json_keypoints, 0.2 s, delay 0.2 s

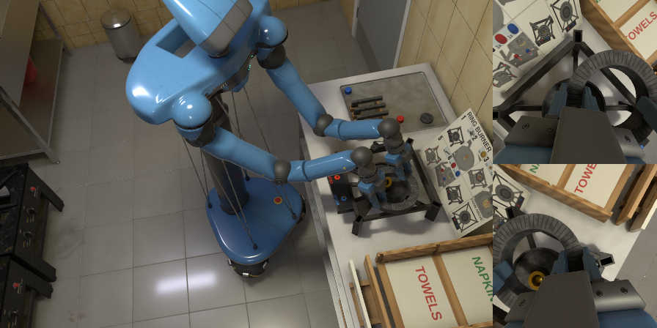R 681 39 192, 46 -6 -89, -13 -99 0, 30. L 701 196 194, 47 -6 -88, -12 -99 1, 30. Base. Camera 913 -777 1716, -41 37 -83, 79 61 -12
{"right": {"points": [625.7, 45.9, 298.9, 684.1, 63.6, 192.5, 677.4, 13.6, 192.5]}, "left": {"points": [644.8, 203.6, 299.6, 697.8, 171.0, 193.9, 704.1, 221.0, 193.7]}, "base": [0.0, 0.0, 0.000]}

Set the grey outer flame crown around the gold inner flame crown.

{"right": {"points": [566.2, 109.7, 255.0, 623.6, 109.4, 149.1, 619.9, 89.7, 149.1]}, "left": {"points": [594.5, 266.2, 256.0, 648.4, 245.9, 150.3, 652.0, 265.6, 150.2]}, "base": [0.1, 0.0, 0.000]}
